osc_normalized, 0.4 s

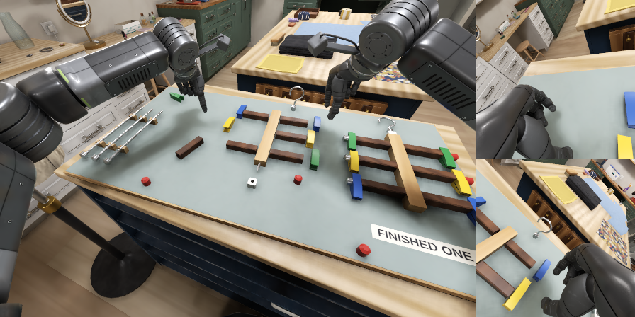R 624 -153 118, 0 0 -100, 100 -1 0, 24, tips 15 19 124, 15 75 125, 6 43 75, -10 40 66, -21 39 59. L 691 207 79, 6 -13 -99, -90 -43 0, 42, tips 15 -8 125, 15 -86 126, 6 -43 74, -10 -40 66, -22 -39 59. Base. Camera 159 12 390, 69 11 -72, 14 -99 -2

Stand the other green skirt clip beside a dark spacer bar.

[0.001, 0.003, 0.000, 0.000, 0.000, 0.000, 0.50, 0.000, 0.000, 0.000, 0.000, 0.000, 0.000, 0.000, 0.000, 0.000, 0.000, 0.000, 0.000, 0.000, 0.000, 0.000, 0.275, 0.551, 0.016, -0.396, -0.300, 0.481, -0.20, 0.000, 0.023, 0.000, 0.000, -0.022, 0.000, 0.000, 0.000, 0.000, 0.000, 0.000, 0.000, 0.000, 0.000, 0.000, 0.000, 0.000, 0.000]
